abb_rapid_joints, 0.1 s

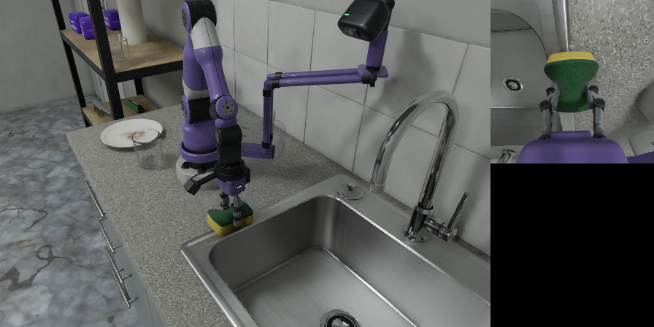R joints -35 9 139 1 31 -101, 178 121 932, 1 0 -100, -71 -71 -1, 40. Camera 810 286 1491, -82 -17 -54, -20 98 -1
MoveAbsJ [-34.7,9.5,139.3,0.6,30.7,-100.6], vmax, fine, tool0;
g_MoveTo 39.7;

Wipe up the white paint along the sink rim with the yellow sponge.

MoveAbsJ [-37.8,9.8,140.0,0.0,30.0,-97.3], vmax, fine, tool0;
g_MoveTo 37.3;
